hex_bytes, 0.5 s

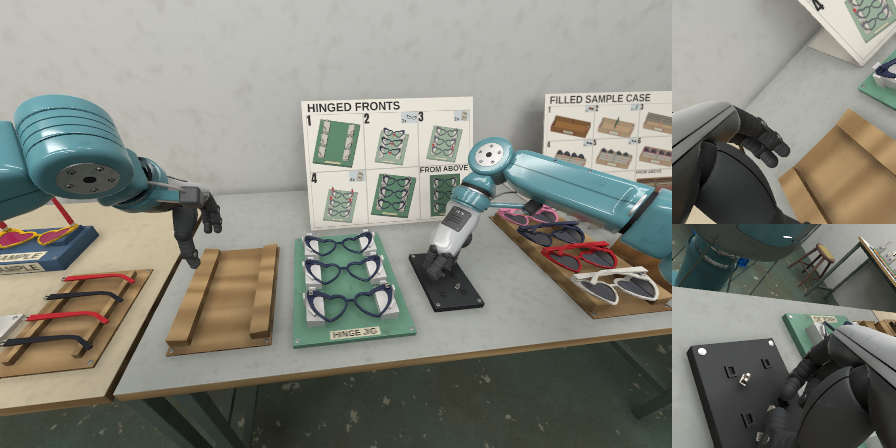R 201 377 346, 0 100 0, -76 0 -64, 4, tips 18 33 107, 18 60 108, 7 44 74. L -218 280 328, 0 100 -1, 4 -1 -100, 71, tips 15 -4 124, 21 -90 126, 4 -90 126. Base. Camera 393, 0 60 80, 100 0 0

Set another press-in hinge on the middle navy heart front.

7FA7FF82D800800800FE880283D7FA80C79D803800800800800800800800800800433800800800800800800800800800800800800
